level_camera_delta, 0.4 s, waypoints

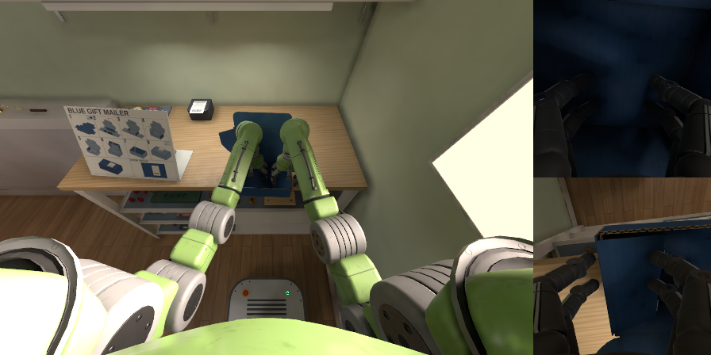R 81 607 414, -2 100 1, -100 -2 8, 61, tips 19 -38 147, 18 39 146, -18 40 146, -18 -38 146. L -59 660 469, 1 100 1, -100 1 0, 63, tips 18 38 146, 18 -41 146, -18 -38 146, -18 39 146. Base. Head 0 55. Camera 1538, 0 82 57, 100 0 0

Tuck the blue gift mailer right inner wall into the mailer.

R511529499511500511488t500508500i500497500m500496500r500508500 L499510499499500501481t500494500i500503500m500506500r500497500 B500500500
